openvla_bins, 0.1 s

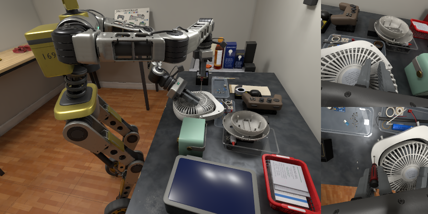R 200 -165 855, 7 82 57, 11 56 -82, 14. L 155 -26 771, 83 55 -3, -40 56 -73, 16. Base. Camera 1271, -8 -82 -57

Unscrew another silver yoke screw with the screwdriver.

128 126 127 128 128 128 1 128 128 128 128 128 128 36 128 128 128
